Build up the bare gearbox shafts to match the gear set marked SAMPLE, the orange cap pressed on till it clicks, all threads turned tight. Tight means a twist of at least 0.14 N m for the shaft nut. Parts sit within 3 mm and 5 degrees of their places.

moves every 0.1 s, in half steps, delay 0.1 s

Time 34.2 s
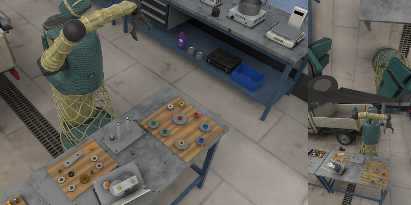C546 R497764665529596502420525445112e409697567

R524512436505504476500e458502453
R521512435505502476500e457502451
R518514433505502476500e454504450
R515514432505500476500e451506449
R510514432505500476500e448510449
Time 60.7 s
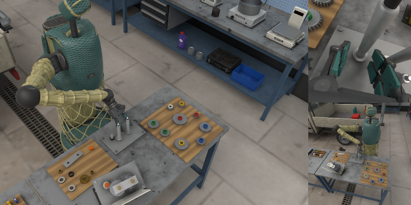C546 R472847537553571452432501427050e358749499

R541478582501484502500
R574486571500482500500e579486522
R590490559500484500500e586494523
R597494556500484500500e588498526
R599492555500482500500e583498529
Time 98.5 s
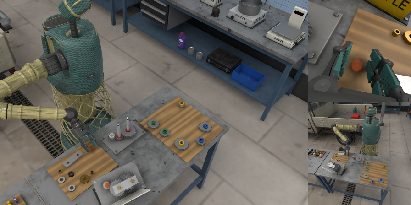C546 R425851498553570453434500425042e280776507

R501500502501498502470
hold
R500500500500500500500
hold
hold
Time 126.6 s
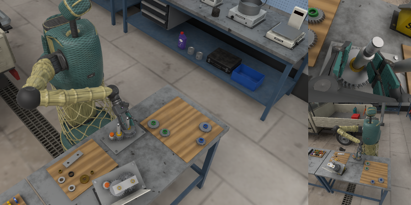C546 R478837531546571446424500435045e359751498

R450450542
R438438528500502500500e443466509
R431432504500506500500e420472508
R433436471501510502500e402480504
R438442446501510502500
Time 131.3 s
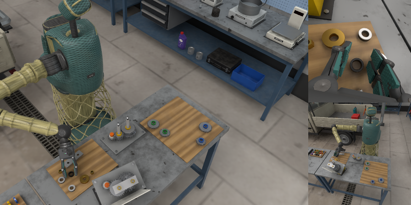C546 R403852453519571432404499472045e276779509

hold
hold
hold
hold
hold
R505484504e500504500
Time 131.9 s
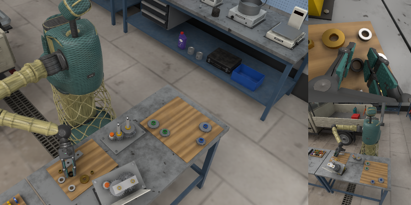C546 R403852453519571432404499472029e276779509

R511466512
R529452532500492500500
R549442551500484500500
R563440563500480500500
R569448569500478500500
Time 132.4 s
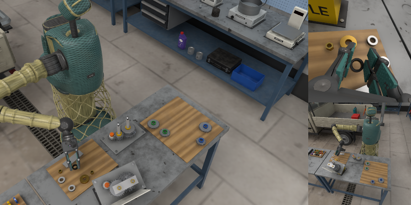C546 R410841461524571434406499465029e278776508

R572452572500478500500
R573452574500478500500
R574450575502476499500e542464488
R574450575502476499500e542466488
R570452573500478500500e549462489
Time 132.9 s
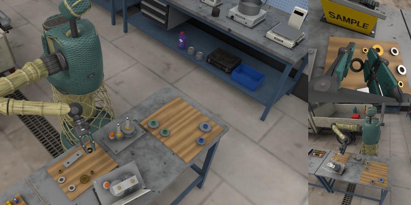C546 R430827481538571440416500446029e288766505

R570452573500478500500e552458491
R573450574500478500500e555456492
R573450574500476500500
R573452574500476500500
R571454575502476499500
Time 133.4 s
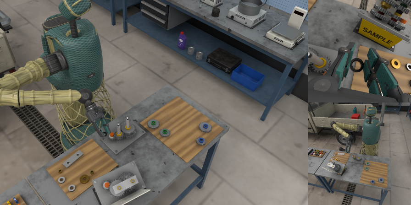C546 R449815500549571449429499430029e303754503

R570456573502476499500e555464499
R564464565500476500500e549474498
R547484547500484500500
R528500530
R512506514
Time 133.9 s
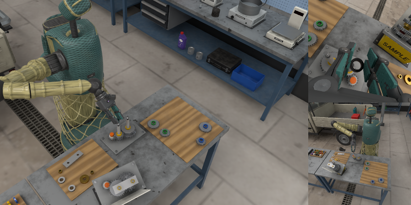C546 R465807517557571459442499419029e318745503

R505502504
hold
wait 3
R500500500
R498502501
hold
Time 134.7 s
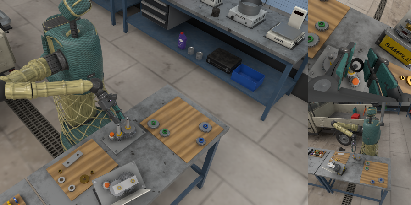C546 R466807517557571459442499418029e321744502

R500500500
hold
hold
R501514502
R503530501
R503540501
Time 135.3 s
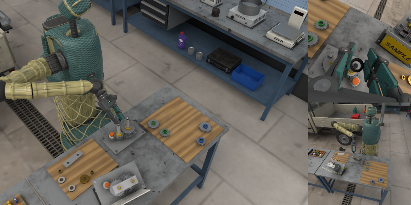C546 R465809517557571459442499419029e321745502

R502540499
R500532500
R500526500
R501536502e508524489
R500552500
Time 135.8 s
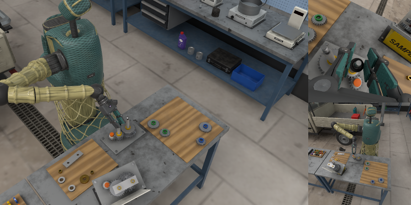C546 R466819517557571459442499418029e323748500

R500564500
R500566500
R500552500
R500534500
R500516500
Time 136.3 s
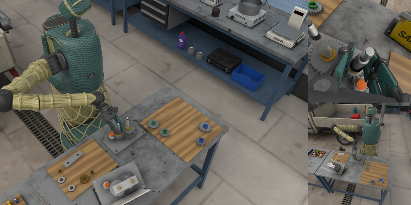C546 R466833517557571459442499418029e327756497

hold
hold
R500502500500500500514
hold
hold
hold
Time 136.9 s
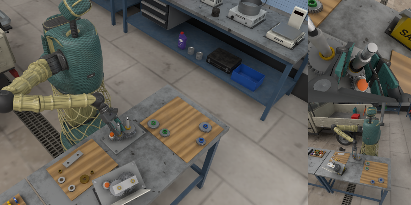C546 R466835517557571459442500418043e327757496

R496494505
R485488511
R465480515500500500522
R441472513500502500500
R419474502500506500500e410506516
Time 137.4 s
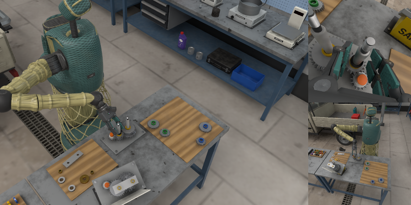C546 R462833519557571459442500418043e323756497

R409482484500514500500e404520517
R409494464501516502500e402530521
R418502443501516502500e401536523
R428508428500518500500e414540523
R443512415498518501500e435536518
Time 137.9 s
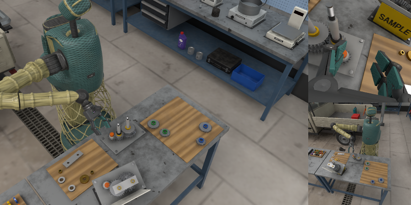C546 R441829514553571454435500424065e297762502

R460516408499518503500
R469518403500520500500
R475518402500522500500
R481518401500520500500
R487518399498518501500
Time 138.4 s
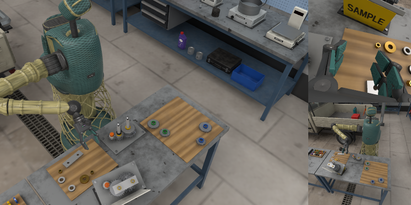C546 R428834488544571445422500438065e285770506

R488518401498518501500
R488520401500518500500
R490520400499518498500e513514490
R491524406497518499500
R492532415498516501500
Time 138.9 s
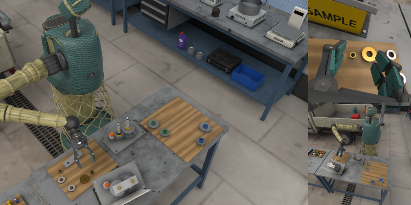C546 R424839460534571439413500451065e287772504

R494534437498510501500
R497534465
R500524488499502498500
hold
R503502501
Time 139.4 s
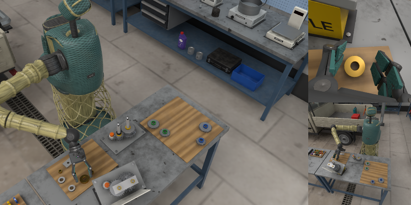C546 R422847446529571436409500459065e291774502

hold
hold
R501506502
R504514503
R504518503
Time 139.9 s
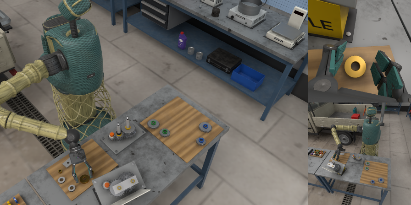C546 R423849446529571436409500459065e291774502

R501516502
R500510500
hold
hold
R499498503500500500474
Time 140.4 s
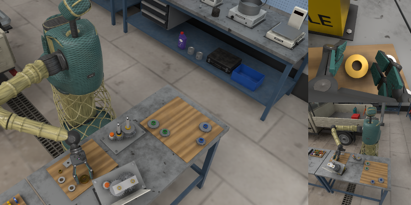C546 R423852446529571436409500459065e293775501

hold
hold
hold
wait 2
R505486504
R509468511
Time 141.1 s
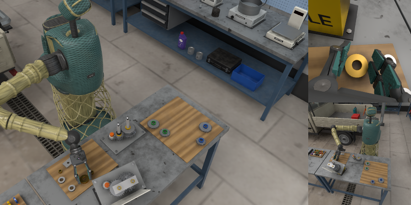C546 R423852446529571436409500459050e292775501

R518448529500496500500
R530436545500494500500
R541436562500492500500
R548438569498490501500e521474497
R550440573498488501500
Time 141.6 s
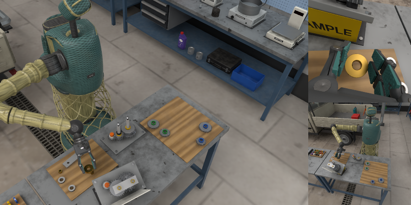C546 R430838457533571437411500454050e294769502

R550440573500488500500
R549440576502490499500
R550442577501490502500
R551444575500488500500e538464499
R551444575500488500500e538466499
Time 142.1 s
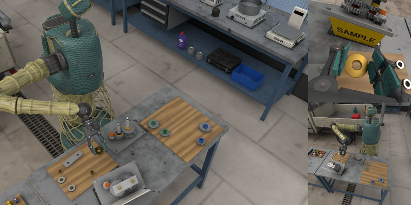C546 R443822477538571440416500446050e302759501

R552446576500488500500e544462501
R553448578500488500500e544460501
R554450580500486500500
R552454581502486499500
R553460583502488499500
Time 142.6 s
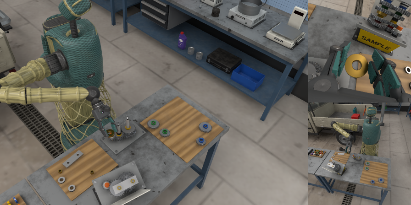C546 R457808498545571445423500436050e314749502

R556466583500492500500e567460506
R559478586500492500500e575466504
R558494587500490500500e576470505
R553506583500488500500e575476506
R547514572500490500500e568486503
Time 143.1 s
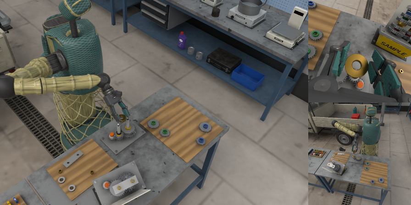C546 R472803521549571450429500430050e333738503

R534520549
R518522529
R507516512502498499500
hold
hold
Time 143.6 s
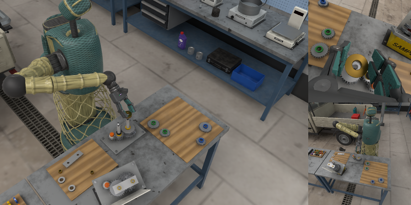C546 R479808530552571452432500427050e345737504

hold
R500514500
R498528501
R498538501
R500538500
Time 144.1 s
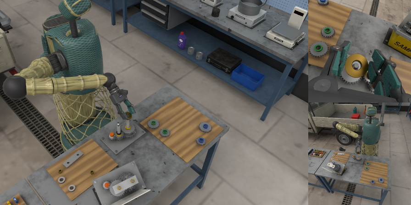C546 R478812530552571452432501427050e346738503

R500532500
R500526500e507520492
R499536503
R500552500
R500564500
